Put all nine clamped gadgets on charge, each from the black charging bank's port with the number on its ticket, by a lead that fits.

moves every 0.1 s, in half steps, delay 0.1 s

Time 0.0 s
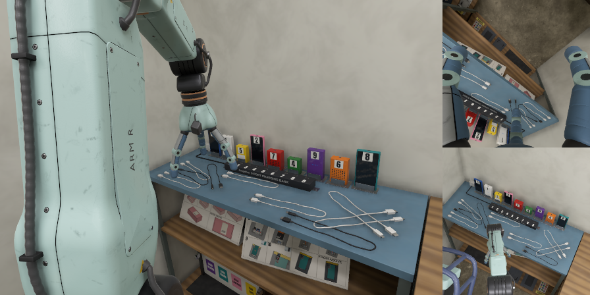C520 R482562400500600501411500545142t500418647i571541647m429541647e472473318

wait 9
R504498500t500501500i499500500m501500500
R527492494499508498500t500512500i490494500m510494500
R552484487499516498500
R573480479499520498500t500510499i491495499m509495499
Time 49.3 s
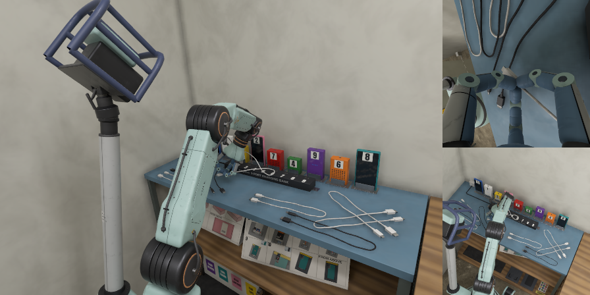C520 R489621501447585499585553501002t500492630i509504632m491504632e486545427

hold
hold
R500476500503498497500
R503452500509496492500
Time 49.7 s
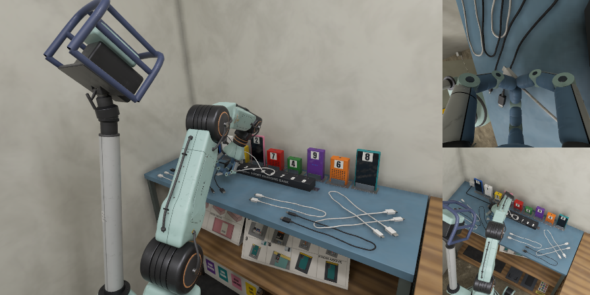C520 R489619502448585499585552502002t500492631i509504632m491504632e486544426

R511434506516494476500
R522428515525490462500
R532428522529486452500
R541430525531486448500
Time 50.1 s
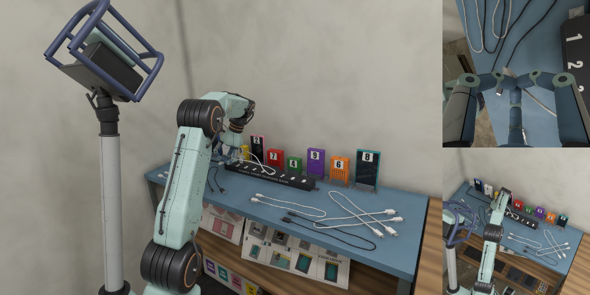C520 R495604504470595511595528515002t500492631i509504632m491504632e480538418

R545434526529484447500
R545438526528482445500
R543440528526480444500
R543440528524478444500
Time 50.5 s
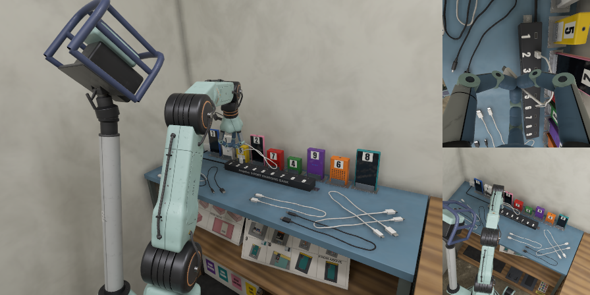C520 R504592510502596528596490528002t500492631i509504632m491504632e476534412

R545442529524478444500
R549444533521478444500
R554456539516478445500
R557470548514478448500
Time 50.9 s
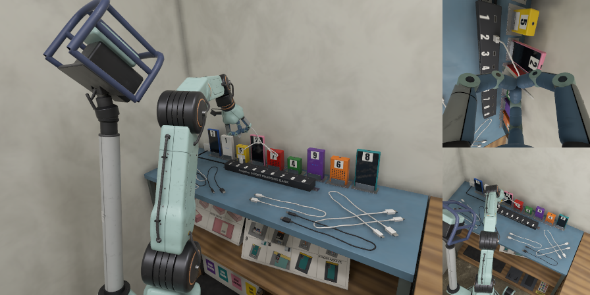C520 R517578518537581547574444538002t500492631i509504632m491504632e473531406

R553492549508482456500
R547510549503484463500
R543522547499488470500
R536526540498490477500
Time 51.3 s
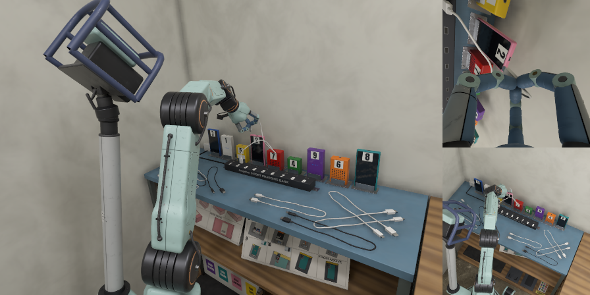C520 R527578529551567554550426544002t500492631i509504632m491504632e474533411

R532524536497492483500
R525518529499494487500
R515512516
hold
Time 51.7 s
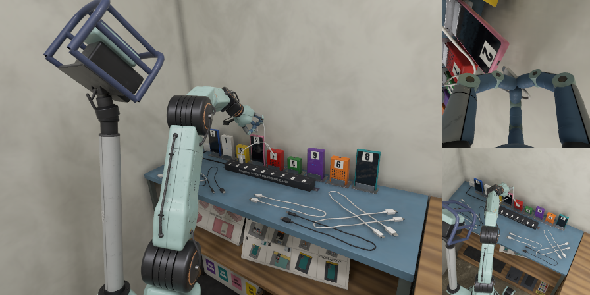C520 R533582535554563556541422548002t500492631i509504632m491504632e476536417

R501500499501500499500
hold
hold
hold
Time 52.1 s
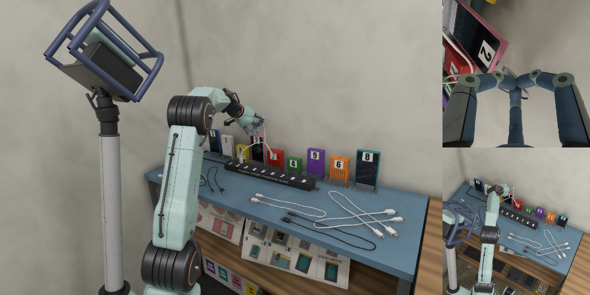C520 R533582535555562556541422547002t500492631i509504632m491504632e476536417

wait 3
R497504500
R493508498499502501500
R492510500
R493510498497500500500
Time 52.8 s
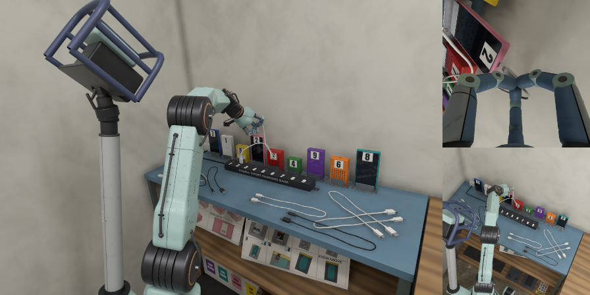C520 R532583535555563555542422547002t500492631i509504632m491504632e476536417

R500508500
R506504500500500500500
R508504503
R507504502
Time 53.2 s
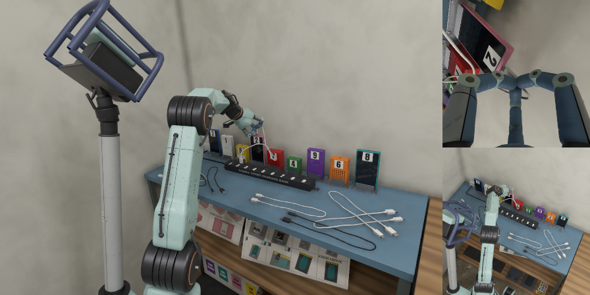C520 R532584535555563555541423548002t500492631i509504632m491504632e476536417

R504508501
R501510499
R500512500
R499514501
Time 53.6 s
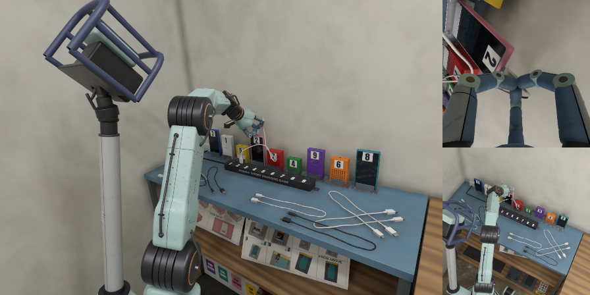C520 R533585535555563555541422548002t500493630i509505632m491504633e476536418

R499514501
hold
Ri495496497
hold
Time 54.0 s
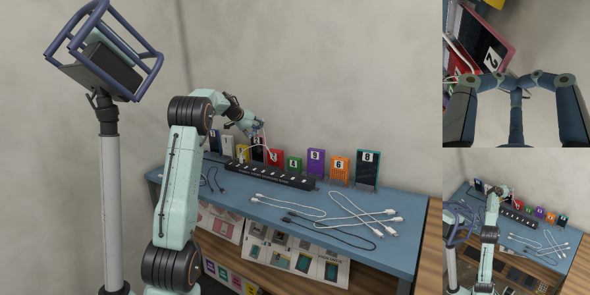C520 R533585535555563555541422547003t500493630i509506632m491505633e476536418

hold
hold
hold
hold
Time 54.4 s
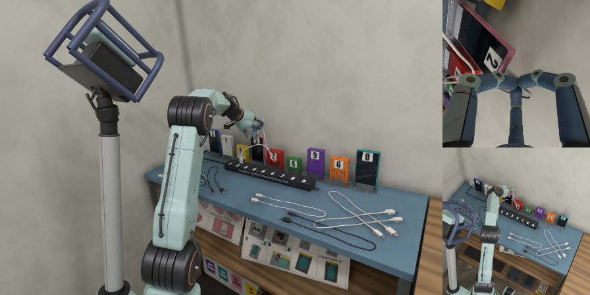C520 R533586535555563555541422547003t500493630i509506632m491505633e476536418

hold
R501514501t500501500i493496496m507496496
R501518501t500504498i490494493m511494493
R500522500t500506496i487492490m513492490
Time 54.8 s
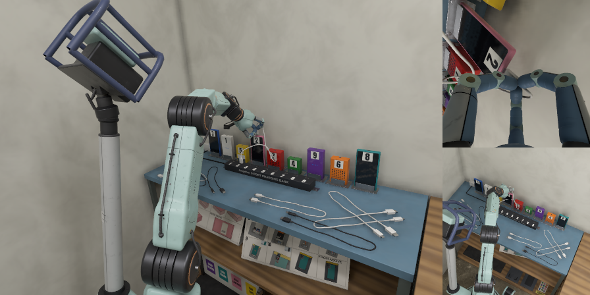C520 R533586535555563555541422547003t500494630i509506632m491506633e476536418

R501526501
R501528501
R503528503
R501528504
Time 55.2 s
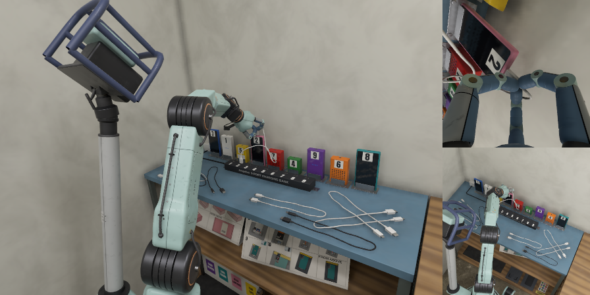C520 R532587534555562556541422547002t500496629i509507632m490506633e476536417

hold
R503520506t500502498
R503512506
R503508506
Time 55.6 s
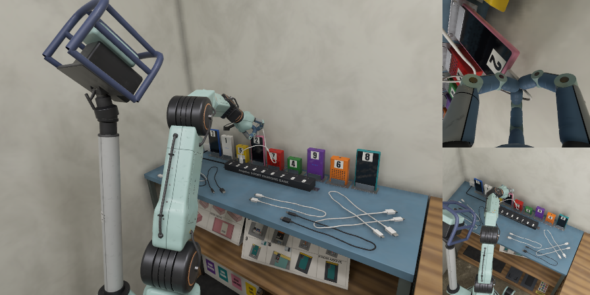C520 R532587534555562556541422547002t500496629i509507631m490506632e476536417

Rt500501500i491494495m510494494
Rt500498502i495497498m506497497
R501502501500500500500
hold
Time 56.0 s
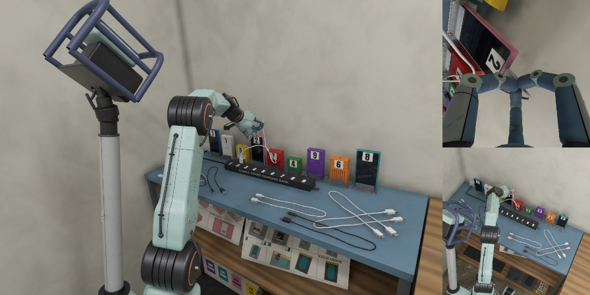C520 R532586535555563555541422547002t500494630i509505632m490505633e476536417

hold
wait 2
R503504503
R503506503499500501500
R503504503
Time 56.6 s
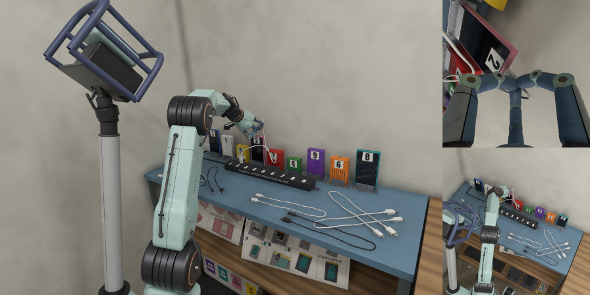C520 R533586535555563555541422547002t500494630i508505632m490504633e476536417

R503502503
hold
hold
R500494500i495497497m507498496
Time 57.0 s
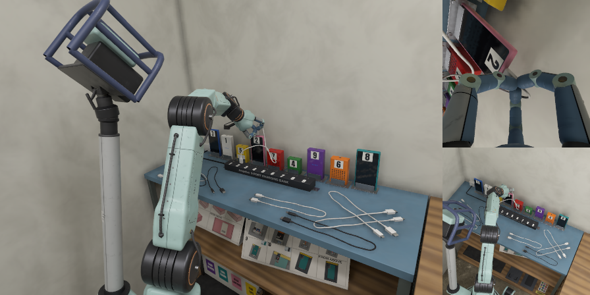C520 R533586535555563555542423548002t500494630i508504632m490504633e476536418

R496486496t500498501i497499498m504499497
R483474483t500494502i502502499m499502499
R469466466t500492502i505504500m496504500
R457464450501500501500m495504501
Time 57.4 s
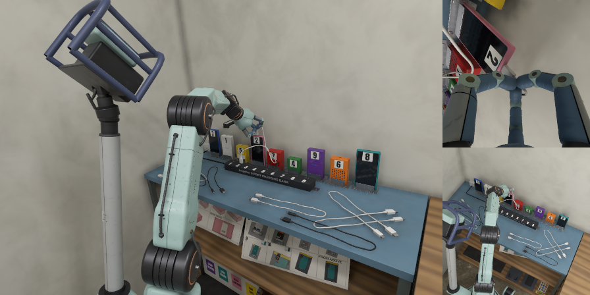C520 R531583533555563555542423548002t500491631i508504631m492504632e475535416

R449466441503502506500
R442472431507508519500
R435482427511512531500m499500500
R422502439511516543500
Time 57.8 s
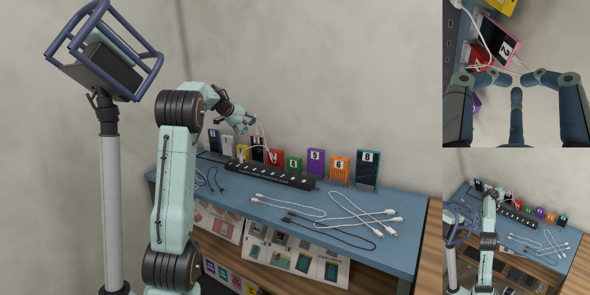C520 R519576519551565556550425543014t500485632i513508632m487508633e471528397

R412520460509518552500
R410536496506522558500
R415546521505526559500
R420548535502528559500
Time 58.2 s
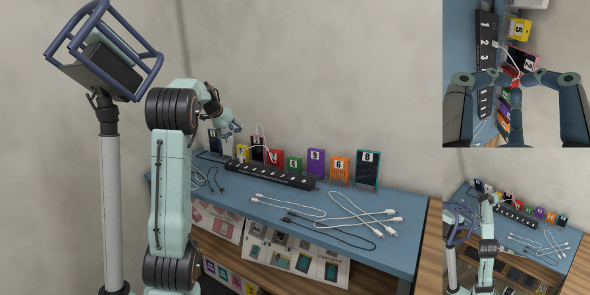C520 R500581513532577555580447528014t500485632i513508632m487508632e470528394

R426546538498528558500
R427546537496528557500
R430544534495530555500
R430542534492532555500
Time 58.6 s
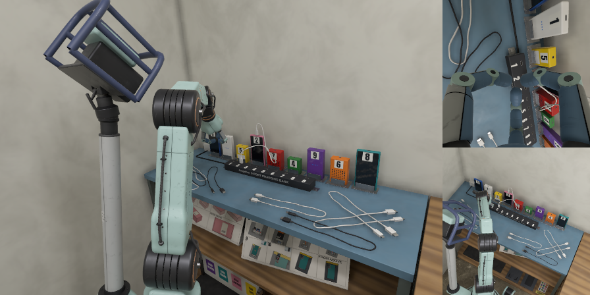C520 R485590520512586550597480512014t500485632i513508632m487508632e471530403

R430544534489530555500
R427546537486530555500
R426548538484530552500
R422550540482528551500
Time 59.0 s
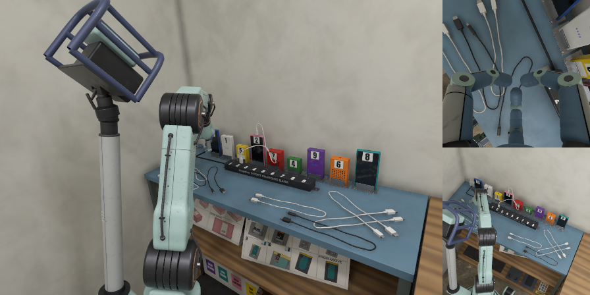C520 R467601528484589542596525485014t500485632i513508632m487508632e471535418

R419554540479526551500
R424554537479522542500
R436552531481518532500
R452548522484512524500
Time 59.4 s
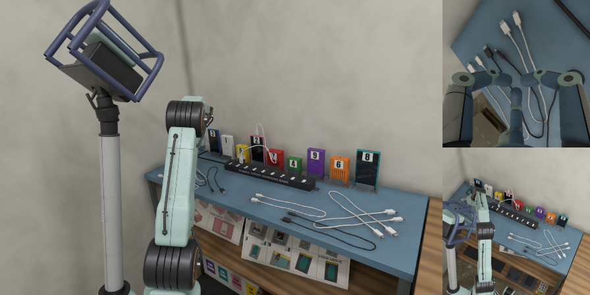C520 R452611535464586535580548465014t500485632i513508632m487508632e471541429

R467542515488508517500
R483526508493504510500
hold
hold
